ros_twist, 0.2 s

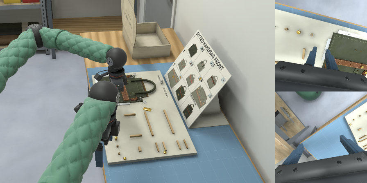R 637 74 247, 0 0 -100, 0 100 0, 110. L 559 574 74, 0 0 -100, -37 93 0, 27. Base. Camera 865 -775 1101, -13 80 -58, 98 18 4

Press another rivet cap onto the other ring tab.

right_twist: {linear: {x: 0.000, y: 0.000, z: 0.000}, angular: {x: 0.00, y: 0.00, z: 0.00}}
right_gripper: {position: 0.110}
left_twist: {linear: {x: 0.003, y: -0.206, z: -0.003}, angular: {x: 0.00, y: 0.00, z: 0.00}}
left_gripper: {position: 0.027}
cmd_vel: {linear: {x: 0.000, y: 0.000}, angular: {z: 0.00}}
